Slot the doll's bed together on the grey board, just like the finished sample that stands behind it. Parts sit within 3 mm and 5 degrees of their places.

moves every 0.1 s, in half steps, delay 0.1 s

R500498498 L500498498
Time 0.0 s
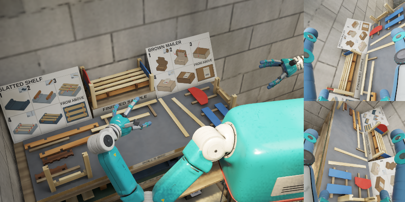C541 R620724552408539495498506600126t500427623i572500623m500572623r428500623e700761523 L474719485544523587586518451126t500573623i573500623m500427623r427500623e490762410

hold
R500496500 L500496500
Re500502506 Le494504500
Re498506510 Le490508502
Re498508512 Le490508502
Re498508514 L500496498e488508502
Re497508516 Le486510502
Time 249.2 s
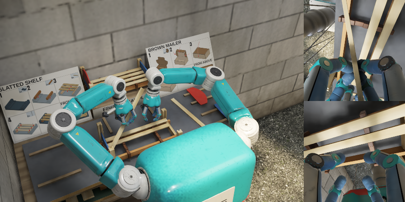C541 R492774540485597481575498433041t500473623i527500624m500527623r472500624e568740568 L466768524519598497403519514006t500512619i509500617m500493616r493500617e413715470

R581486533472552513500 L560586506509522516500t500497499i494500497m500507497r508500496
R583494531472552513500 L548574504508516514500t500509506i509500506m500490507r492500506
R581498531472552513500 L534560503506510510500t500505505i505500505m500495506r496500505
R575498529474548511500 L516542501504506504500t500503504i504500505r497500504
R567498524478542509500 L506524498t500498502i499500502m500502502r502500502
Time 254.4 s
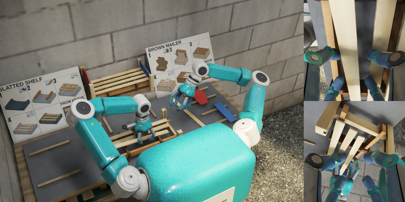C541 R523770553450581468518474405041t500473623i527500624m500527623r472500624e619749569 L481794528503600502405502532052t500533623i533500623m500467623r467500623e424720487

hold
L498496496500500502500t500498500i498500500m500503500r502500500
L496496494498498506500t500493498i491500498m500510497r509500498
L494494492496496512500t500497499i497500499m500503499r503500499
L490492490493494516500t500493498i490500497m500510497r510500497
L488492490493494516500t500502501i502500501m500497501r498500501
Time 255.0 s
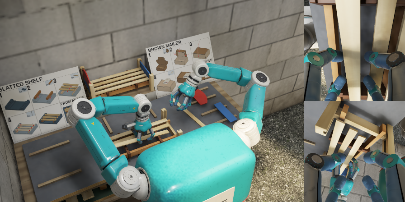C541 R523770553450581468518474405041t500473623i527500624m500527623r472500624e619749569 L480794527498600500405498531041t500528622i528500622m500473622r472500622e426719487

L488494490495494516500
L492494492496494512500r495500502
L496496494496496508500m500497501
hold
hold
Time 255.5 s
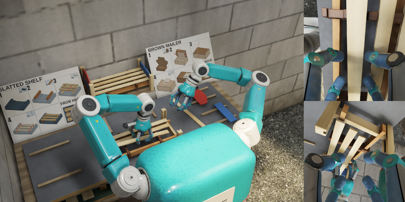C541 R523770553450581468518474405041t500473623i527500624m500527623r472500624e619749569 L477793525487599494404489526046t500530623i529500623m500471623r470500623e430716489

hold
L500496500t500495500i496500500m500505500r505500500
L500494500
Lt500495500i496500500
Lt500495500i496500500m500505500r505500500
Lt500495500i496500500m500505500r505500500
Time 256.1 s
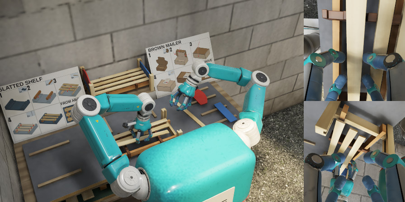C541 R523770553450581468518474405041t500473623i527500624m500527623r472500624e619749569 L477792525486599494404488526037t500525623i526500623m500474623r474500623e430716489

Lt500495500i496500500m500505500r505500500
Lt500501500i495500500m500499500r505500500
Lt500497499i497500499m500505498r503500499
Lt500492496i491500496m500512495r509500496
Lt500487494i485500493m500518492r515500492
Li484500493m500517492r516500492
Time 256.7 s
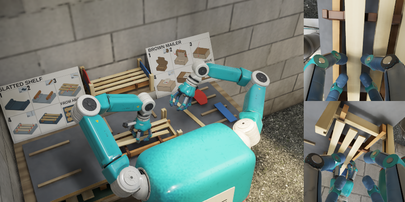C541 R523770553450581468518474405041t500473623i527500624m500527623r472500624e619749569 L477792525486599494404488526030t500521623i522500622m500478623r479500623e430716489

Lt500491496i488500495m500514494r513500494
Li486500494m500515493r514500493
Lt500491496m500516493
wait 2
L500498498
L500494500
L502490500
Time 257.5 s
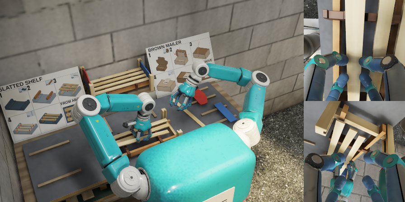C541 R523770553450581468518474405041t500473623i527500624m500527623r472500624e619749569 L477792525486599494404488526026t500518621i521500622m500479623r480500622e430716488

L508488504
L514488508
L520490511
L522496511502502496500
L520502511504502490500
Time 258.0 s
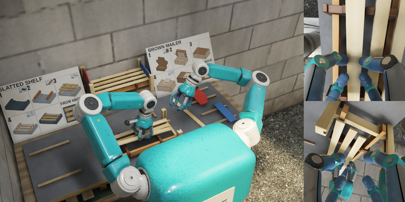C541 R523770553450581468518474405041t500473623i527500624m500527623r472500624e619749569 L480790527486599494404488526026t500518622i521500622m500479622r480500622e432715490

L514506506506504486500
L508508502509506484500
L504508500507504484500
L502506498504502488500
L500502498502502494500
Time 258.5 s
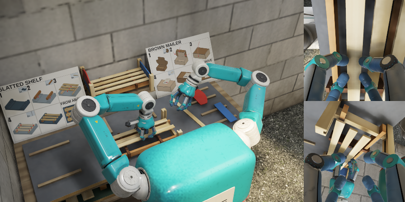C541 R523770553450581468518474405041t500473623i527500624m500527623r472500624e619749569 L483792529498600500404498529026t500518622i520500622m500479622r480500622e429718489

hold
hold
hold
L496498496502500502500
L494500494504500504500
L492502494504500506500
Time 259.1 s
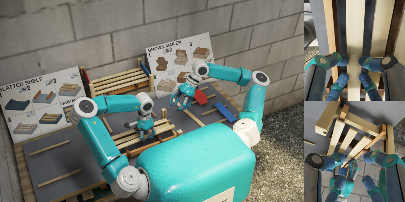C541 R523770553450581468518474405041t500473623i527500624m500527623r472500624e619749569 L483793529501600501405500530025t500518622i520500622m500479622r481500622e427719488

L490502494502500506500
L490502494502500506500
L494502496504500504500
L498500498
hold
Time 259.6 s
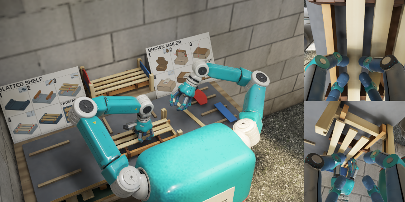C541 R523770553450581468518474405041t500473623i527500624m500527623r472500624e619749569 L480794527495600504405494530025t500518622i520500622m500479622r481500622e427718488

L500498498
L500500496
L502500496
hold
hold
L500498500
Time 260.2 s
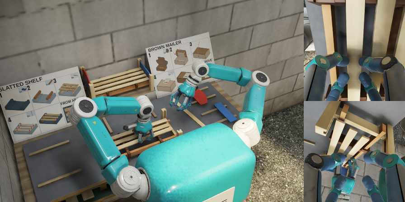C541 R523770553450581468518474405041t500473623i527500624m500527623r472500624e619749569 L480795527495600505405494530025t500518621i519500622m500480622r481500622e427718488

L498500502
hold
L502498498
L502498496
L502500496
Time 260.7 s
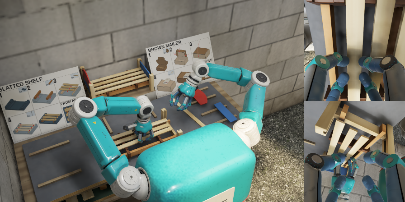C541 R523770553450581468518474405041t500473623i527500624m500527623r472500624e619749569 L480795527495600504405494530025t500518621i519500622m500480622r481500622e427718488

hold
L500500498
L500500500
L500500500500500500500
hold
hold
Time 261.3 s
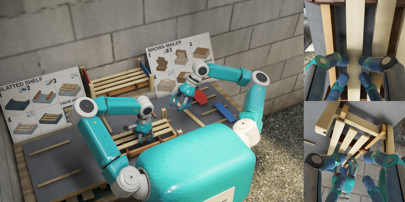C541 R523770553450581468518474405041t500473623i527500624m500527623r472500624e619749569 L480796527494600504405493530025t500518622i520500622m500479623r481500622e427718488

R508506508506504496500t500497500i503500499m500504500r497500499
R519516523514510492500t500495500i504500499m500505500r496500499 Lt500495498i492500496m500511495r509500496
R533530539524516487500t500496500i504500500r496500500 Lt500503500i500500499m500502498r500500499
R544544554533524479500 Lt500508501i506500501m500495500r493500501
R554552564539528475500 Lt500509502i508500502m500493501r492500502
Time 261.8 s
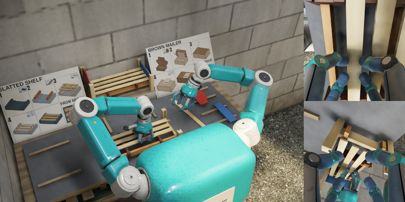C541 R528776560454587484507486401049t500469623i531500623m500531623r469500623e622748567 L480796527494600504405493530027t500519622i520500621m500479622r480500622e427718488

R558558572543530473500 L500498498i508500502m500492501r492500501
R556556570543528473500 L502496498t500503501i504500501m500495501r496500501
R548548560539526477500 L502492498t500501500m500499500r499500500
R536536545529520483500 L500482498
R523522529518512489500 L500472498
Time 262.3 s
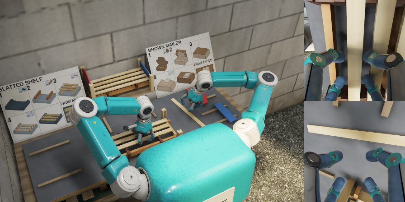C541 R542791579476593527482524404050t500468623i531500623m500532623r468500623e627747565 L480795527495600504405494530042t500527623i527500623m500472623r472500623e427718488

R512510512510506494500 L500462498
R504502502 L500456498
L500462498
L502472498
L502484500
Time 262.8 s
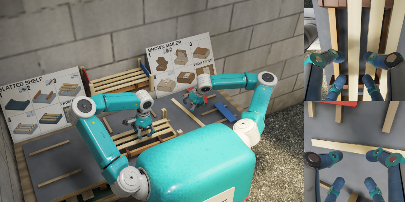C541 R544793582481592534480530407050t500468623i531500623m500532623r468500623e627747565 L480786527495600505405494530041t500527623i527500623m500473623r473500623e427714485

L500492498
hold
hold
R498504504492500496500
R494514512484500491500
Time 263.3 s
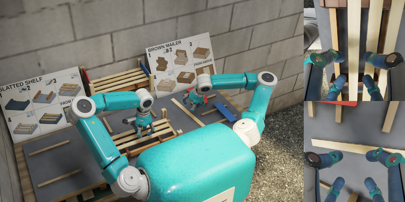C541 R544793582481592533480529407050t500468623i531500623m500532623r468500623e627747565 L480784527495600505405494530041t500527623i527500623m500473623r473500623e427714484

R487528522474500487500
R483538527467500483500
R483546527467498483500
R485548524472498485500e447522518
R494546514480500489500
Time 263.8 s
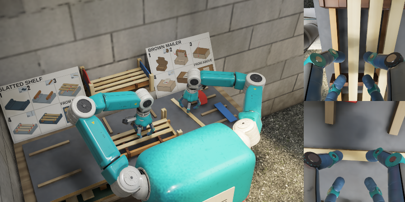C541 R541804588494600508483506402050t500468623i531500623m500532623r468500623e617753570 L480785527495600504405494530041t500527623i527500623m500473623r473500623e427714484

R496538506490500494500
R500528502
R500516500
R500506500
hold
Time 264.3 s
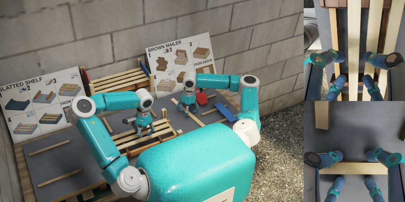C541 R540813590499600501483500401050t500468623i531500623m500532623r468500623e611757571 L480784527495600504405494530041t500527623i527500623m500473623r473500623e427714484

hold
R502500498t500505500i495500500m500495500r505500500
R502502496
Rt500505500i495500500r505500500
Rt500505500i495500500m500495500r505500500
Rt500505500i495500500m500496500r505500500
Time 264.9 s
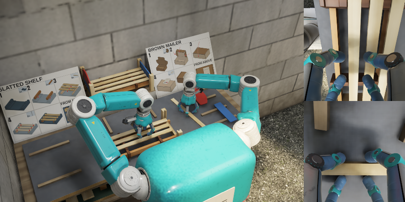C541 R540813590499600501483501401041t500474623i529500623m500528623r473500623e611757571 L480784527495600504405494530041t500527623i527500623m500473623r473500623e427714484

Rt500505500i494500500m500495500r506500500
Rt500505500m500495500r506500500
Rt500505500i494500500m500495500r501500500
Rt500499500i493500499m500501500
Ri493500499m500501500
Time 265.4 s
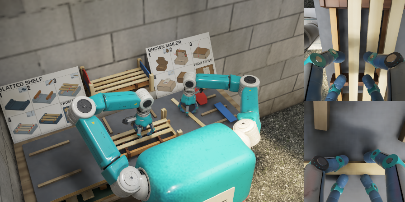C541 R540813590499600501483501401030t500479624i527500624m500522623r477500624e611757571 L480784527495600504405494530041t500527623i527500623m500473623r473500623e427714484

Ri493500499
Ri494500500
Ri494500500
Rt500503499i496500499m500496499r505500499
Rt500507497i491500496m500491496r510500496
hold
Ri491500496m500492497
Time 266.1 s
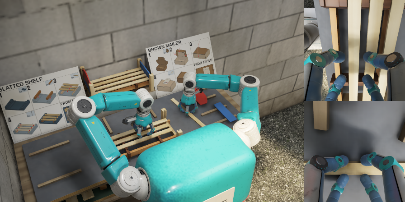C541 R540813590499600501483501401028t500480622i521500623m500521622r479500623e611757571 L480784527495600504405494530041t500527623i527500623m500473623r473500623e427714484

Rr508500497
Rt500505498i490500496m500492497r509500496
Ri489500496m500490497r510500496
Rt500507498i488500495m500489496r512500495
Ri486500494m500488495r513500494
Rt500508497i485500493m500487494r514500494
Rt500509496i484500492m500485493r515500493
Rt500510496i483500492m500484493r517500492
Rt500511495i481500491m500483492r518500491
Ri481500490m500482491r519500491
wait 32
R502492498 L488490492498496496500
R500480496 L475480481496490490500
R492458490502494502500 L455466464493482482500
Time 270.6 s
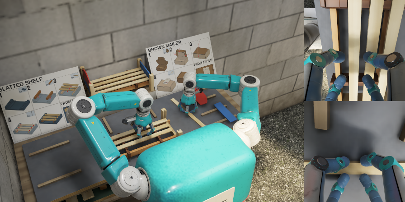C541 R540812590499600501483501401026t500481622i521500623m500520622r480500623e611757571 L479784526496600504404495529041t500527623i527500623m500473623r473500623e425714483

R483440481508488506500 L438452450491474474500e427500413
R467430469514478508500 L422442441489470468500
R454422454520466511500 L414438435487466464500
R440420444524458515500 L410438433485464463500
R434422440525454517500 L414438433485466463500
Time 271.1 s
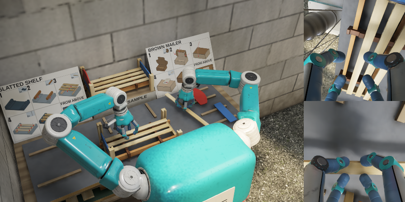C541 R533797583492599510499510400026t500481622i521500623m500520622r480500623e610750571 L462771513522597498403523504041t500527623i527500623m500473623r473500623e406716458

R434426436523450517500 L422442439487470466500
R436432432522448513500e460464501 L430450448489474472500
R440446428518448509500 L449462460491480480500
R443460422512446502500 L467474473492486486500
R443482416504450494500 L484488487
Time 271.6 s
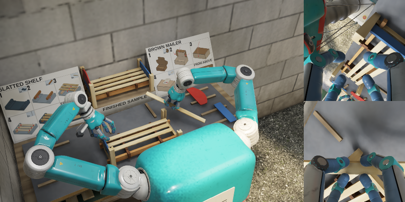C541 R515778565471593522541533415026t500481622i521500623m500520622r480500623e600742572 L443758497550586498416549477041t500527623i527500623m500473623r473500623e398723430

R441498410500454486500 L494496496498498498500
R439514408497458482500
R435522406493462478500
R433524404493464476500
R433526402493466476500
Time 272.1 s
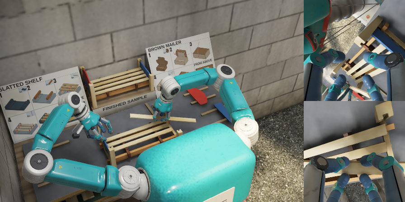C541 R499779541477597509577524440026t500481622i521500623m500520622r480500623e574740570 L441756495553585498418551473041t500527623i527500623m500473623r473500623e398723427

R439530410495468478500
R447532422495472480500
R460532443496480486500
R475532461498486492500e455512470
R489526480498492496500e480510487
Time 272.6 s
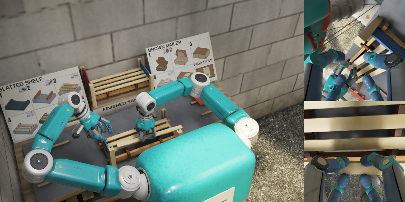C541 R483789519496600501593504463026t500481622i521500623m500520622r480500623e546743557 L440756495553585498418551473041t500527623i527500623m500473623r473500623e398723427

R496518492
R500508500
hold
hold
hold
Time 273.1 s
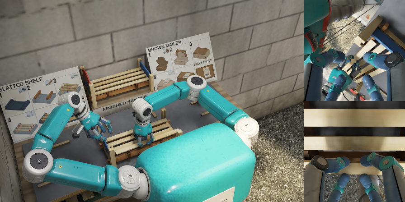C541 R482793516498600500594502466026t500481622i521500623m500520622r480500623e544745556 L441756495553585498418551473041t500527623i527500623m500473623r473500623e398723427

R498498498
R494500496500500498500
R492502496498500498500
R492504496496498498500
R492504496496498498500
R492502496
